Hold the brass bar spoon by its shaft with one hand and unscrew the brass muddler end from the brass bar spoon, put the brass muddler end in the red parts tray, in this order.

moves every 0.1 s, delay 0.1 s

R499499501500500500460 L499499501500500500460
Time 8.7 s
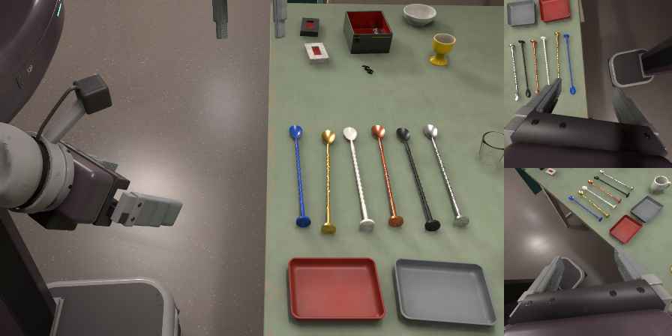C544 R470604347542573554580498441094e433496330 L498611443503590457405516527094e455503464

R500501501496497501460 L503503496500499500460
R501504501491492503461 L509510489499499500460
R503505501488489505500 L517517482498498500480
R504505501486488505500 L525522477498496500500
R504506501485489504500 L528526473498496501500
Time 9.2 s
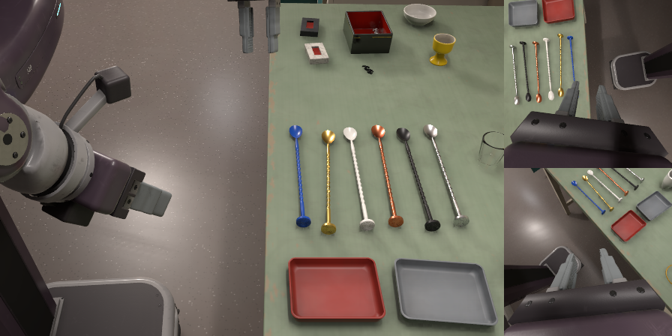C544 R471606347532582547587494451044e435494334 L504616437504590456404516525034e459508462

R504505500485490503500 L529528470498496500500
R504505500485490503500 L529528469498495500500
R504505500485490503500 L529527470498495500500
R505505501484491502500 L529528470497496500500
R507506501484491501500 L529529471497496499500
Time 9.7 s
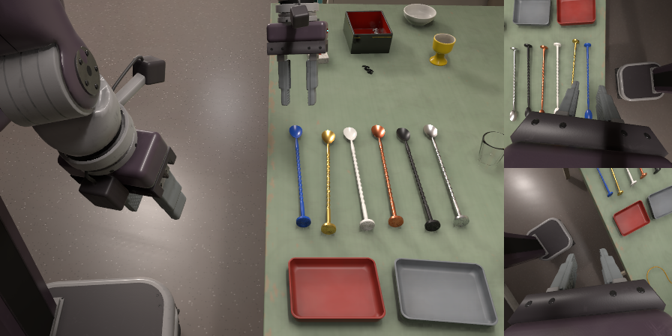C544 R474610347519594526595488472044e440492343 L520632421504588453402514517034e471527453

R508505501484491500500 L524528473498495499500
R508505500484492498500 L519527476498496500500
R509505500484492497500 L512524481498497499500
R510505501484492496500 L505520485498497499500
R511506503484493493500 L502512491
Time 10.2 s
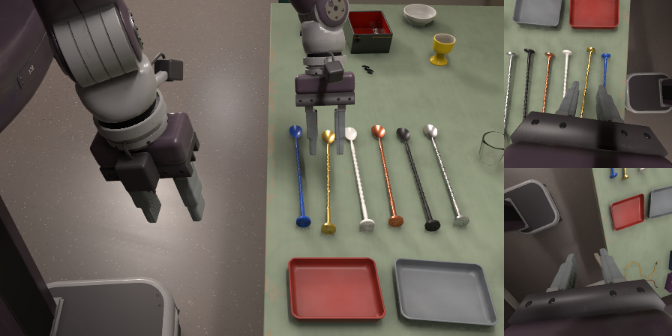C544 R480614347520598500598480492044e444492353 L531647408506587451401513511034e477549446

R513506503485493491500
R515505503488494489500 L500499500
R517506504491495486500
R518507506497496484500
R517507508503498484500e487522500
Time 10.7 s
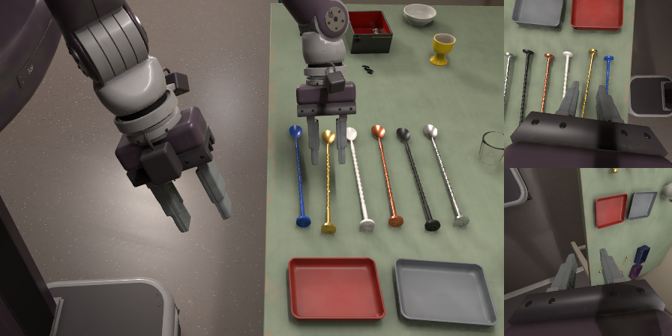C544 R489618349541590482591460509044e438501361 L532649407507586450401514509034e477553445

R516506509510499486500e502514495
R515506510515500488500
R512506509517500492500e509511487
R510505509518500495500
R509506510519500497500
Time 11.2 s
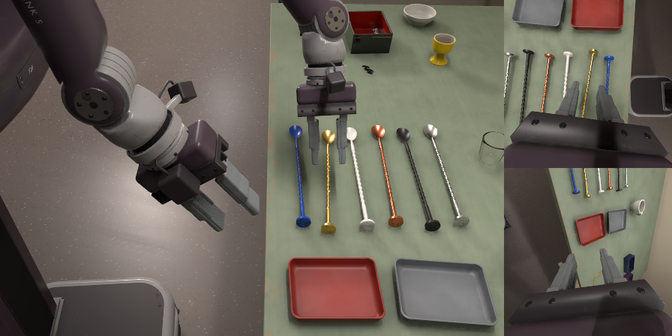C544 R498621354559581501581441499044e437510359 L532649407508586450401514509034e477553445

R509507510519498498500
R510506509519497499500
R510506508519496500500
R506504506514497500500
hold
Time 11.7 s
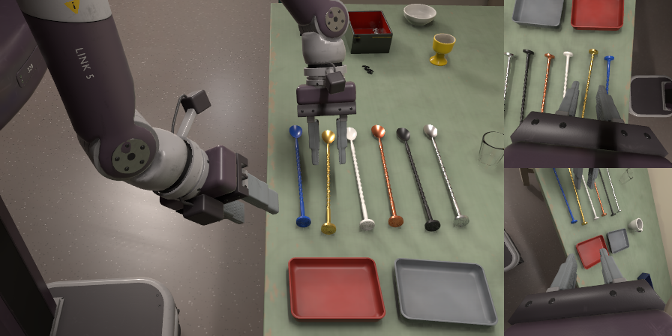C544 R504625359559575531581444483044e450515348 L532649407508586450401514509034e477553445

R498499500502500500500
R498499500
hold
hold
hold
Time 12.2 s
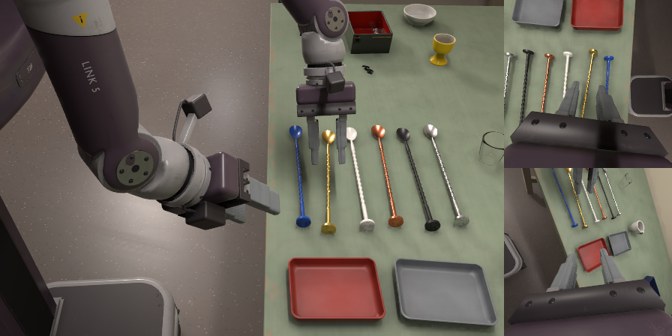C544 R504625360559574534581444481044e452516346 L532649407508586450401514509034e477553445

L498499501
R498498501
hold
L499498501
hold
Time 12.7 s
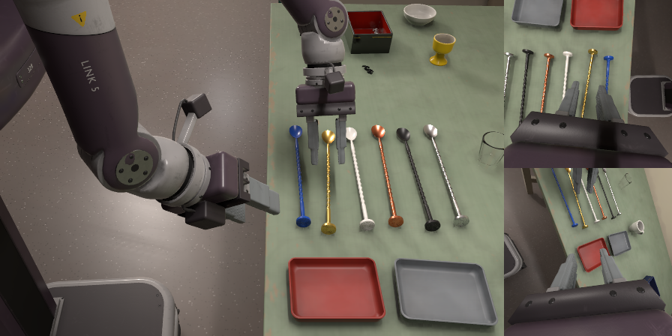C544 R504625359559574534581444481044e452516346 L532649407508586450401514509034e477552445

hold
R504502505507497499500 L499506497500500500482
R509504509514494499500 L499514493
R511505509517492499500 L500520489
R511504509517492498500 L501522487
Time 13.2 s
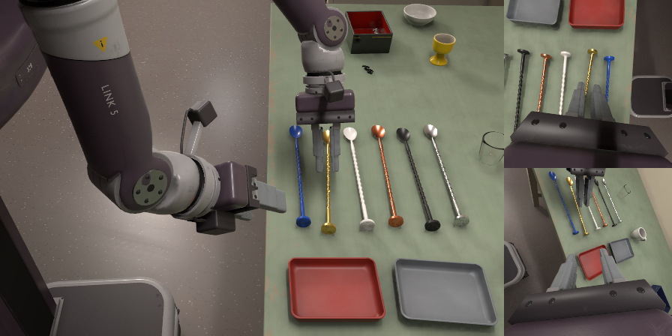C544 R507626362557568546582446479044e456519342 L532653405507587450401514509016e477556444

R509504509516491497500 L499521488
R508503509515490496500 L499517491
R508502510514489495500 L499513494499500499500
R507502509513489495500 L499509495
R504501505508493497500 L499504497
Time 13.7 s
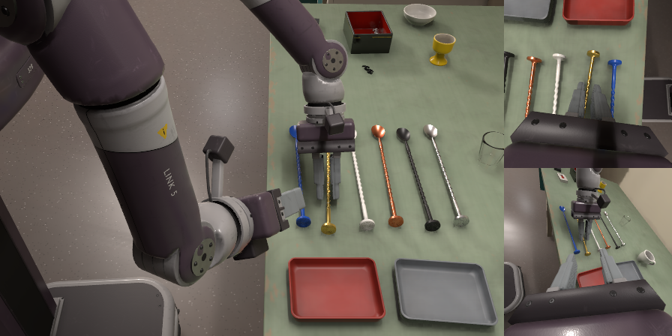C544 R512629367548548573583448480044e464534333 L533664399507586450401514509016e476569441

R500500502
R498499501500500499500
hold
hold
R500499501
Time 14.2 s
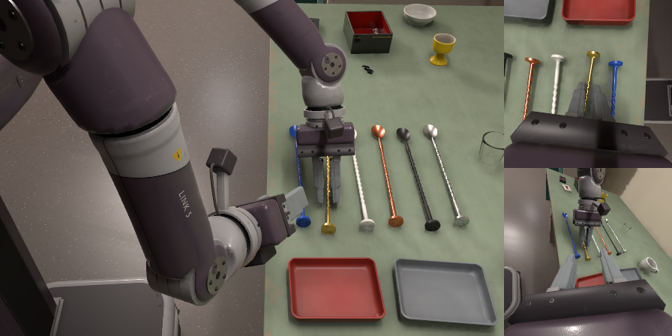C544 R513629367546544577583447481044e466539332 L533664398508586450401514509016e475571440

hold
R500499502
hold
hold
hold
L498499501500500500484
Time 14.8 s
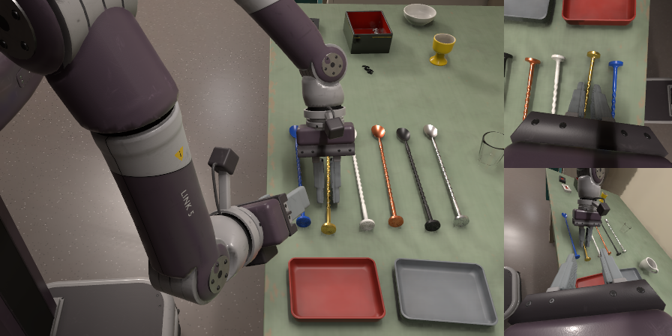C544 R513629367546544577583447481044e466539332 L533664398508586450401514509016e475571440

hold
hold
hold
R501499502502497498500 L499493501
R504501505506491496500 L499482501499500499500
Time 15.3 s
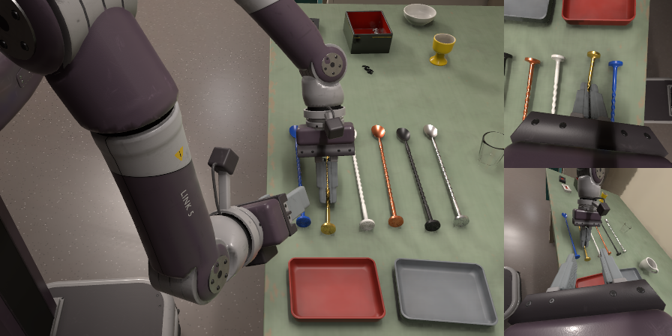C544 R513629368545543578583447481044e466539332 L532664398507586450401514509006e475571440

R506503507508487494500 L496469499495500497500
R506504507507485493500 L489460498490499495500
R505503506505484493500 L482459498488499494500
R504502506504484493500 L478464499488500494500
R503503506502484492500 L478472500490500495500
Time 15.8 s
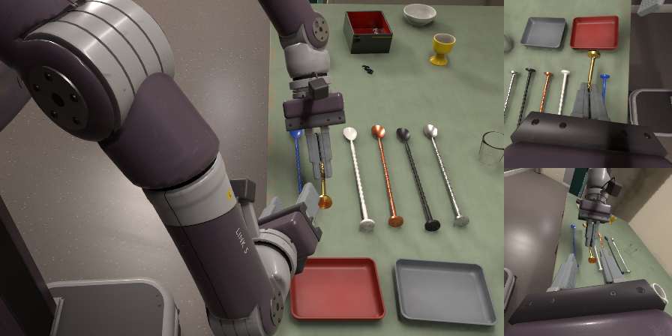C544 R517631371526529592580440497044e471552331 L528647397516577439403524505006e475551442

R503504505501484492500 L481480500492499496500
R503503504500488494500 L486488500494500497500
R501501502 L493494500
L498497500499500500500
hold
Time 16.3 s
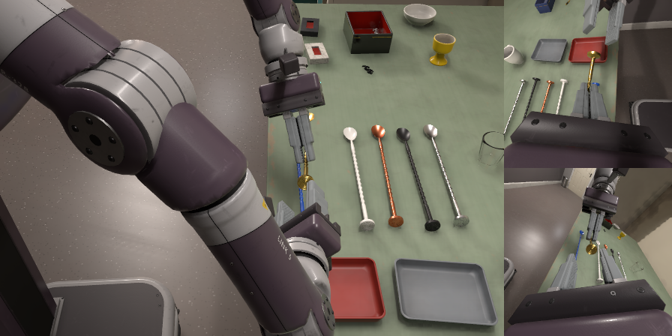C544 R518633372509526596573432512044e475563332 L521639397521569431405530501006e471542444

hold
hold
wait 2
R498498501500500499500
hold
hold
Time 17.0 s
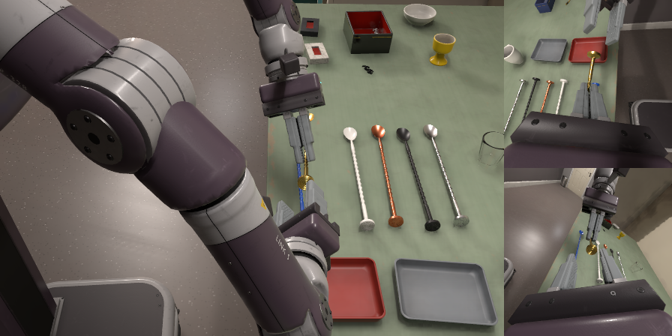C544 R518633372509526596572432511044e475563332 L521639396521569431405530501006e471542444

R499499501
R500499502
R502501509
R503503518
R505504522
R505504522
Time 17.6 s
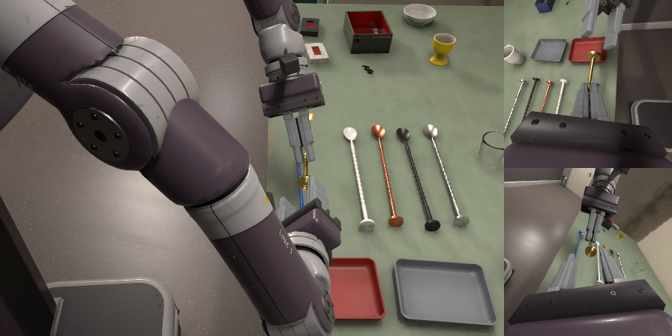C544 R519634376509526596572432511044e476564335 L521639396521569431405530501006e471542444

R504502518
R502502513
R501501507
hold
hold
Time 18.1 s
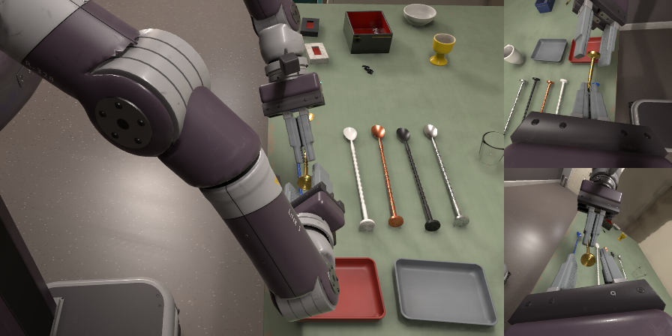C544 R522636384509526596572432511044e477565340 L521639396521569431405530501006e471542444

hold
R498499501499500500460
R498499501499500500460
R499498501500500500476
L499499501
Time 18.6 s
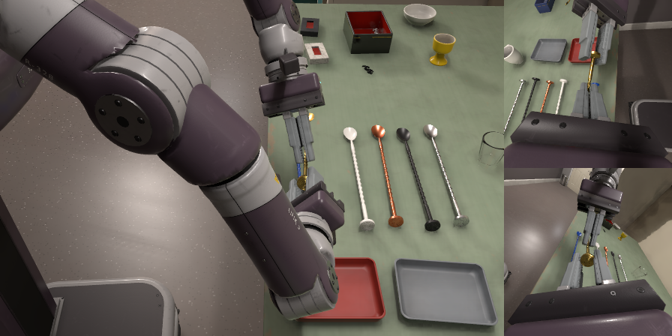C544 R522636384509526596572432512024e477564340 L521639396521569431405530501006e471542444

hold
hold
L499499501500500500518
hold
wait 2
R499499501499497488500 L499501507
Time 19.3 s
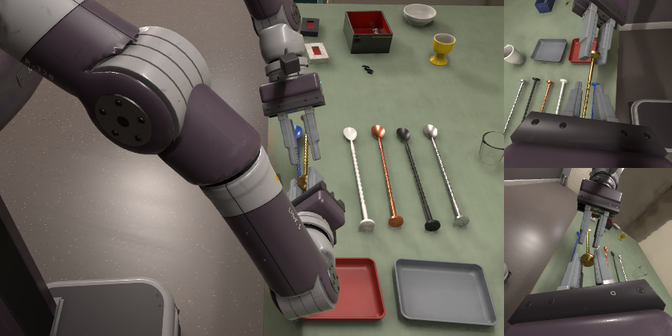C544 R522635384509526596572432512024e477564340 L521639397521569431404530501024e471542444

R499499501496491468500 L501506519
R499499501495487454500 L503510531
R498499501494486449500 L505513538
R498499501494486449500 L504514541
R499498501494486449500 L505513540
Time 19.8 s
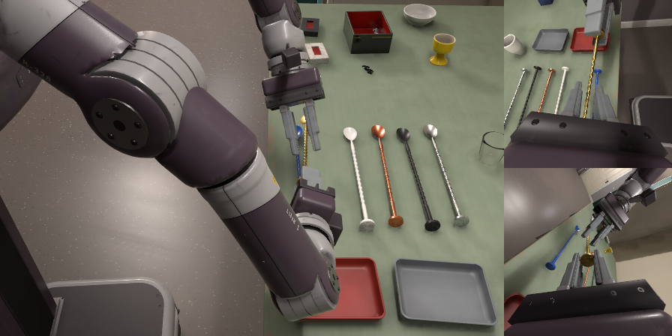C544 R522636384509526596517405525024e476566340 L522644408520569431404529501024e472546452

R499498501494486449500 L504512536
R499499501494486449500 L503511531
R499499500496489461500 L503508525
R499499500498495482500 L502506519
L500504513
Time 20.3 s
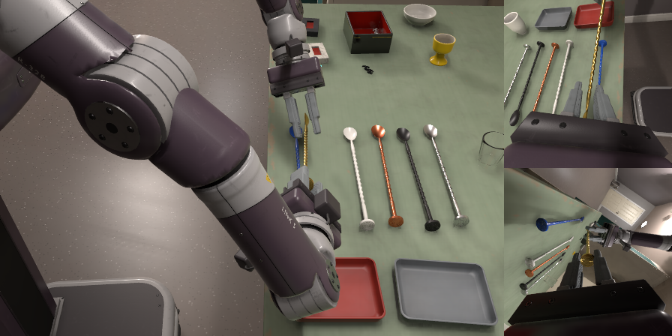C544 R522636384509526596431433525024e474567341 L525650426520569431404530501024e474553464

R498498501500500499500
hold
hold
L499499500
L499499500500500500476
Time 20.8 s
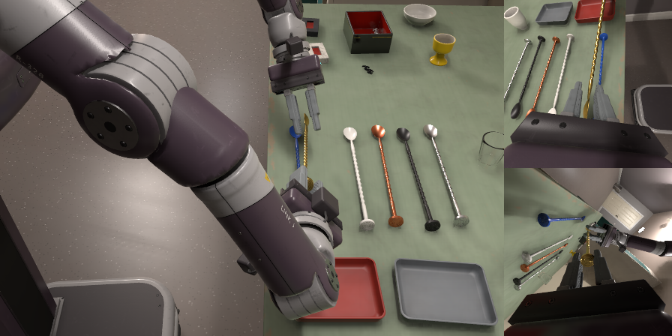C544 R521635384509527596427436525024e474567341 L525652430521569431404530501024e474555466

hold
hold
hold
R499499501500498493500
R499499501498494480500e497507502
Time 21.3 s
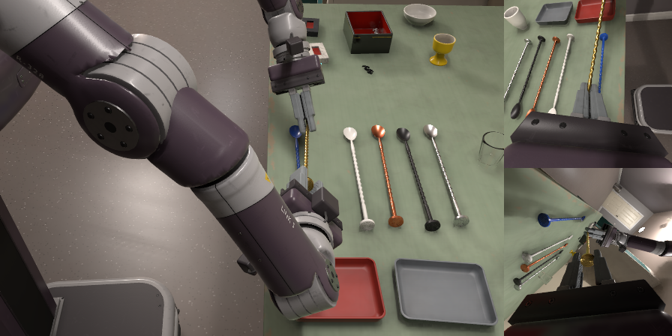C544 R522636384509527596427436525024e474567341 L525652430521569431404529501006e474555466

R499499500496490466500
R499498500495488455500
R499498500495486450500
R499498501494486448500
R499499501494486447500e491511504
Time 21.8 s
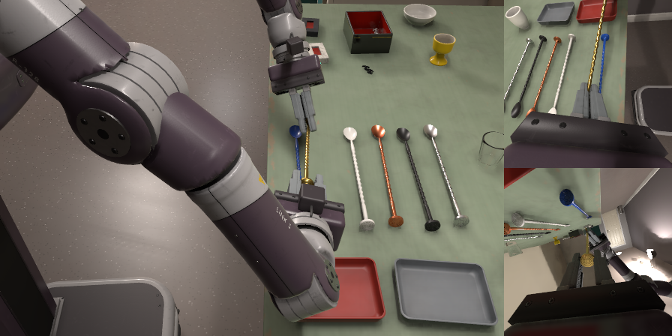C544 R521636384509526596401496510024e472570342 L525652429522569431404530500006e474555466

R500499500494486447500
R499499500494486447500e497506501
R499498500494486447500e501500500
R500498501494486447500e501501500
R499499501495486447500e501502500
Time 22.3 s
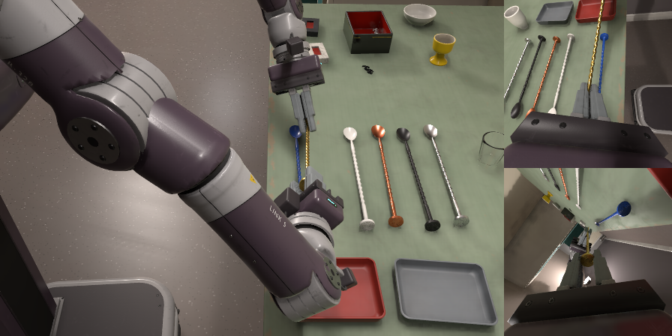C544 R521636384508527596445582482024e469573343 L525652429521569431404529501006e474555466

R499499501495486447500e501502499
R499498500495486447500e501502500
R499498501495486447500e502500499
R499498501495486448500
R499498501496489459500e502500500
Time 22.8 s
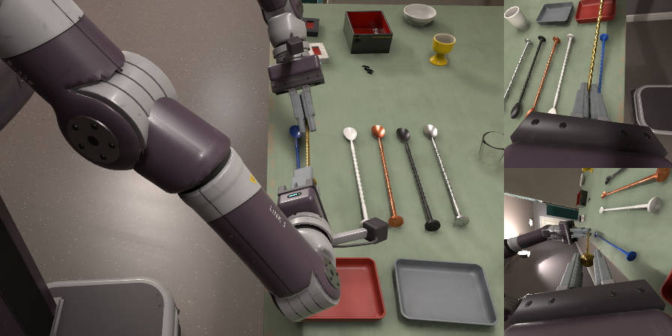C544 R522636384509527596545585472024e469572343 L525652430521569431404529501006e474555466

R498499501498495480500
hold
hold
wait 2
L499499501501500500516
hold
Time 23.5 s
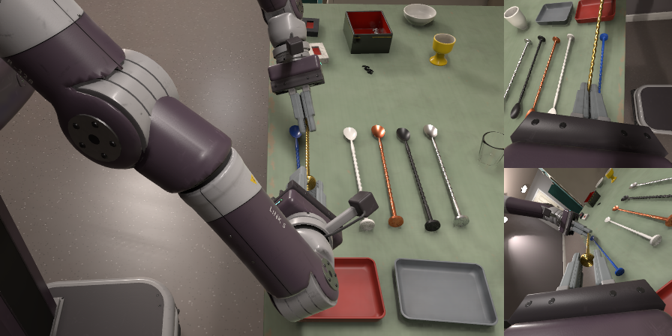C544 R521636384510526596575561476024e469572343 L525652430521569431404529501006e474555466

L499499500
hold
R499498500500500501500 L499498498
R499498500501501505500 L497495488
R499499500502503512500 L495491476
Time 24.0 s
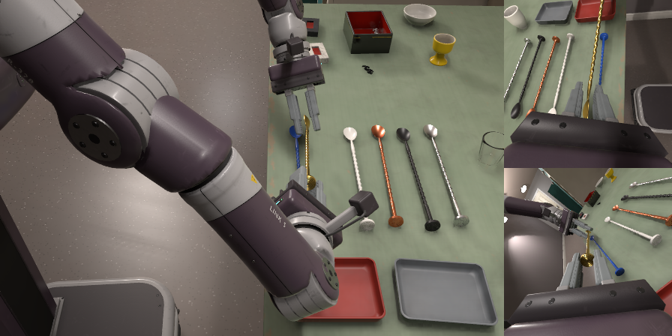C544 R522636384509527596575562476024e469572343 L525652429521570431404529501022e474554466

R499499500503508528500 L495488466
R498499500505512544500 L494486461
R499498500506514550500 L493485460
R499499501506514551500 L493486462
R499499501506514550500 L494488467
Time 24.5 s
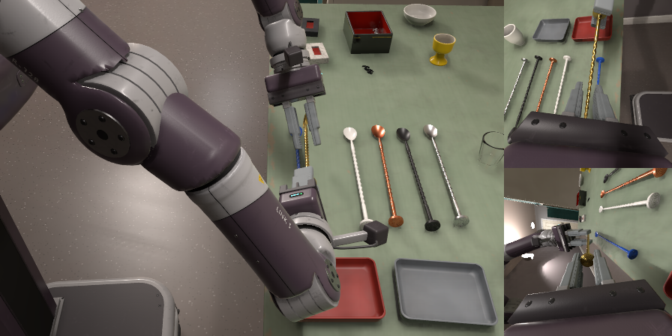C544 R522636384509526596521594472024e472569342 L523646411521570432404529501022e473547454

R498499501506514551500 L495490472
R499498501506514551500 L496492479
R499498501505513547500 L497493485
R498498501503508529500 L497496492
R498499501501502510500 L498498498
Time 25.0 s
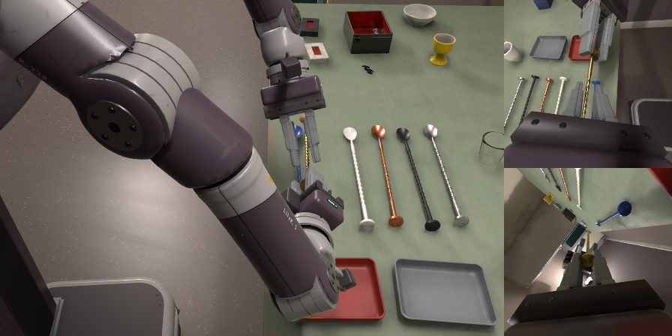C544 R522636384509526596430570488024e475566341 L521641397521570432404529501022e471544444

R499499501
hold
L499499501499500499478
hold
hold
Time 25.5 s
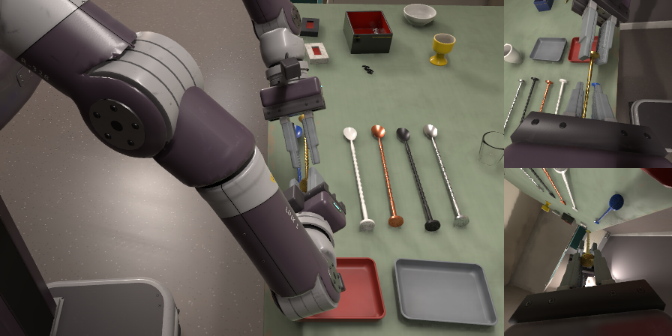C544 R522636384509527596424564489024e476566341 L521641396521569431405530501006e471544444

hold
R499498501500499497500
R499498501498495480500 L498499501500501500500
R499499501496490462500
R499499501495488454500
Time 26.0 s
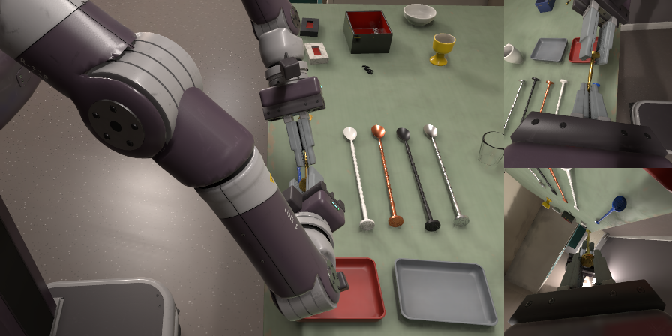C544 R521636384509526596433573486024e475566341 L521641396521569431405530501006e471544444

R499499501494487453500
R500498501494487453500
R500498501494487453500e493508503
R499498501494488453500
R499499501495488453500
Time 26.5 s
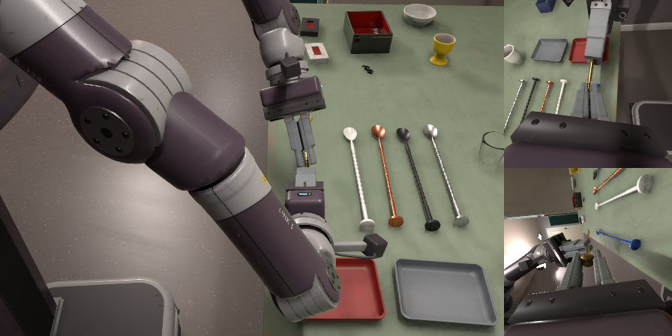C544 R521636384509526596518594473024e472569342 L521641396521569431405530500006e471544444

R500499501495487453500
R500498501494487453500
R500498501495488453500
R499498501495487453500e498504501 Le500501500
R499498501495487453500e501502500
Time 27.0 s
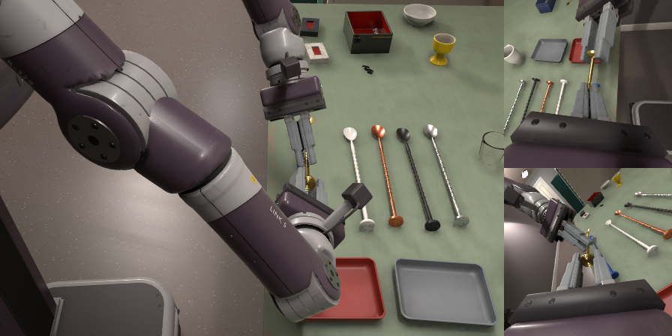C544 R521636384509526596589540481024e469573343 L521641396521569431405530501006e471544444

R499498501495488456500e501502500
R499499501497493473500
R500498501499498491500
hold
hold
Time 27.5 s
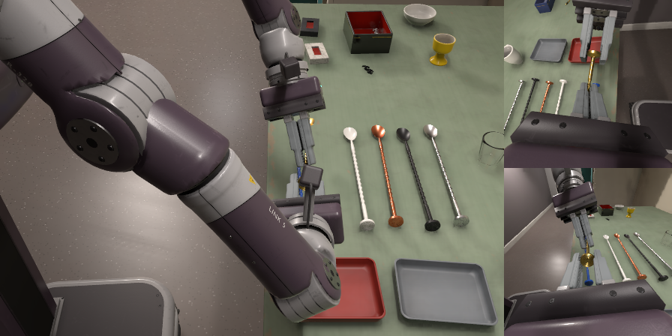C544 R521636384508527596598481497024e469573343 L521641396521569431405530501006e471544444

R499499501501501500512
hold
hold
hold
R499499501500501503500
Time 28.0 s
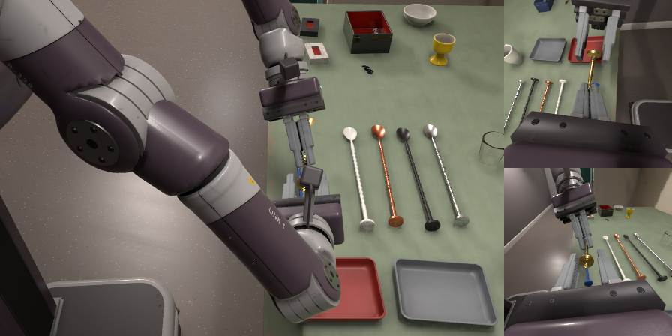C544 R522636384509526596598481496036e468573343 L521641396521569431405530501006e471544444

R499498501502506521500
R498498501504511541500
R498499501506514550500
R499499501506514551500
R499499501506514552500
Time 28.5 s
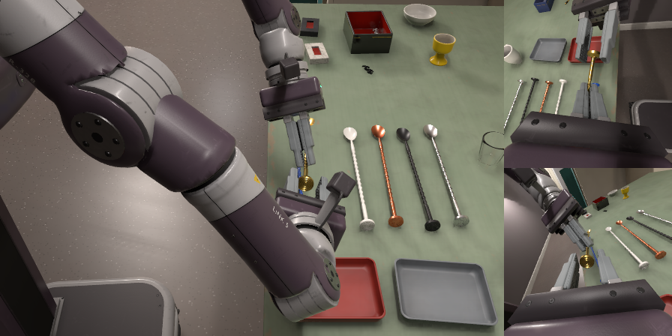C544 R522635384509526596593532482036e471570342 L521641396521569431405530501006e471544444

R498499501506514551500
R499499501505514550500
R499499501505514551500
R498498501506514551500
R499498501506514552500
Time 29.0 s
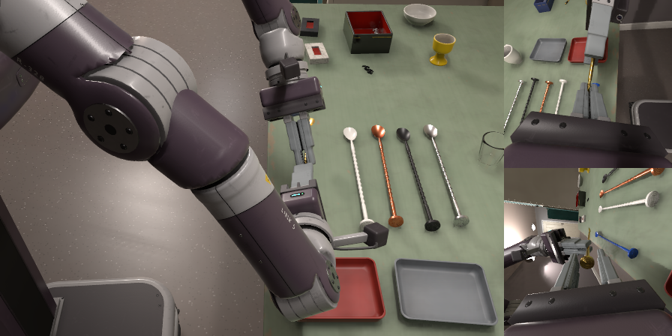C544 R522636384509526596518594472036e474567341 L521641396521569431405530501006e471544444

R499499501506514552500
R498500501506514551500
R499499501505514550500
R499499501505514551500
R499499501506514551500
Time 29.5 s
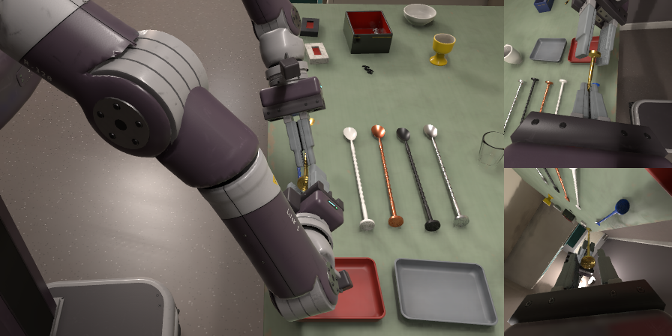C544 R522636384509526596426566489036e477565340 L521641396521569431405530501006e471544444

R499498501506514551500
R499498501506513551500
R498499501506514551500
R498499501506514551500
R499498501506514551500
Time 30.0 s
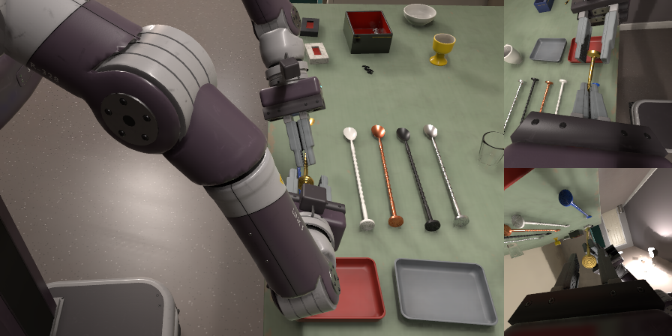C544 R521636384509526596405474516036e479564339 L521641396521569431405530501006e471544444

R499499501506514551500
R499499501506514551500
R499499501506514551500
R499499501506514551500
R499499501506514551500
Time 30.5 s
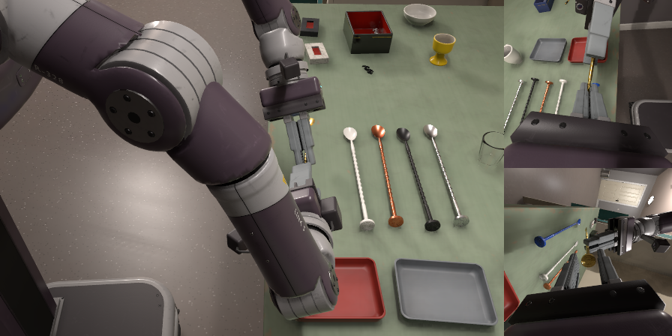C544 R522635384509526596474407528036e480562339 L521641396521569431405530501006e471544444

R499499501506514551500
R499499501506514551500
R498499501506513547500
R499498501503508529500
R499499501501503510500
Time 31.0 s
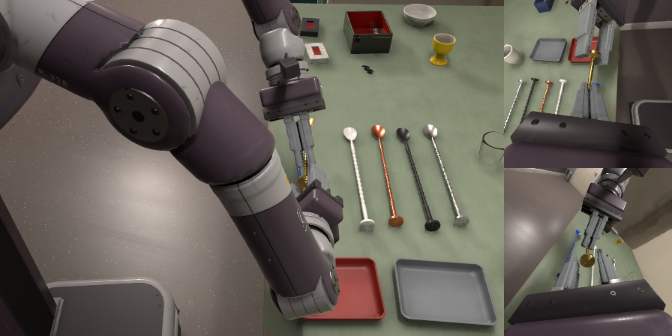C544 R522636384509526596567427513036e481562339 L521641396521569431405530501006e471544444

hold
hold
R499498500500500499464
hold
hold
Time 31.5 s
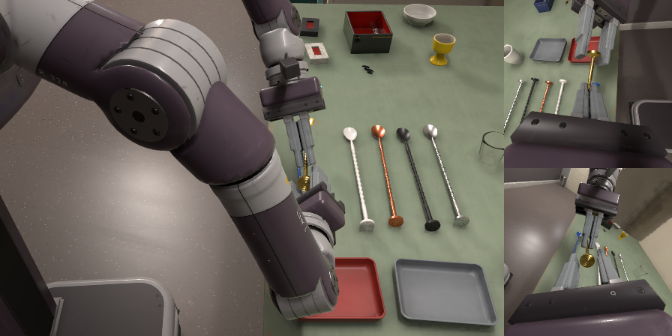C544 R522636384509526596574433511036e481562338 L521641396521569431405530501006e471544444

hold
R499499501499499497500
R499499501497494478500
R499499501495488459500
R499499501494486451500
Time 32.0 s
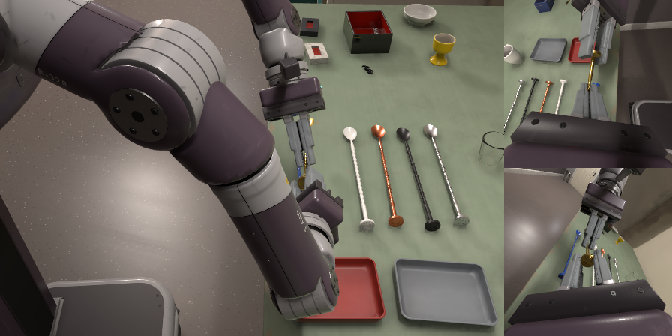C544 R522636384509526596556419517024e481562338 L521641396521569431405530501006e471544444

R499499501494486448500
R499499501494486448500
R499498501494486449500 L499498501
R499499501494486449500
R499499501494486449500
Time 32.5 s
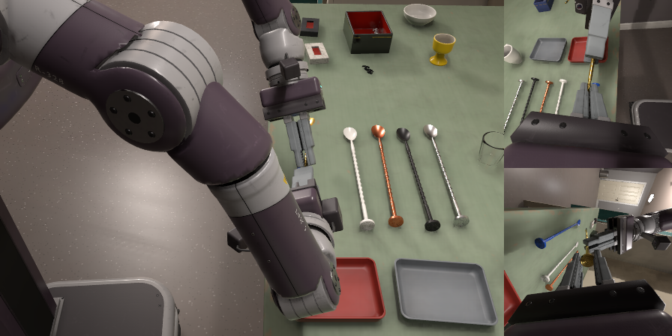C544 R522635384509526596459413528024e480563339 L521641396521569431405530501006e471544444

R499499501494487449500
R499499501494487448500
R499499501494486448500
R499500501494486449500
R499500501494487448500
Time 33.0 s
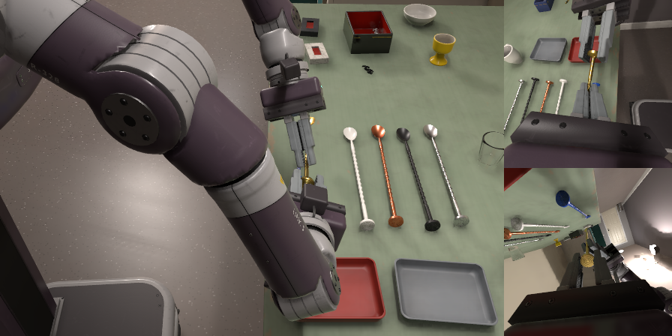C544 R521635384508526596401490511024e479564339 L521641396521569431405530501006e471544444

R500499501494487448500
R500499501494487448500
R499499501494487448500
R499499501494487449500
R500499501494487449500
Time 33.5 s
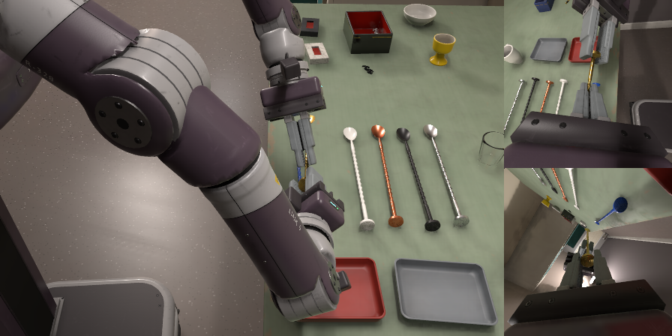C544 R521636384508526596438577484024e477565340 L521641396521569431405530501006e471544444

R500499501495487449500
R500498501495486448500
R500498501494486448500
R499498502494487448500
R499498502495486448500e492510504
